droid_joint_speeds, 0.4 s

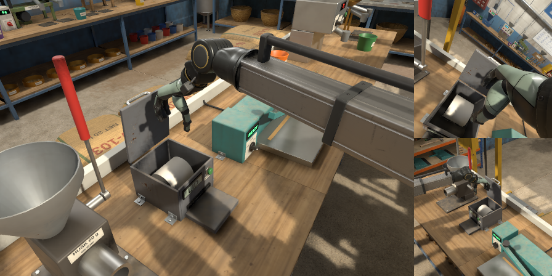R joints 14 92 170 164 11 -54 -17, 880 -165 1010, 4 0 -100, 100 0 4, 70, tips 15 1 124, 21 85 125, 4 87 125, -13 87 122. Torso joints 670. Camera 450 292 1407, 46 -66 -59, -82 -57 -1

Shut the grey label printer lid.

[-0.02, 0.21, 0.043, 0.043, -0.01, -0.15, 0.06, 0.61, 0.000, 0.034, 0.000, 0.000, -0.034, 0.000, 0.000, -0.035, 0.000, 0.000, -0.036, 0.000, 0.000]
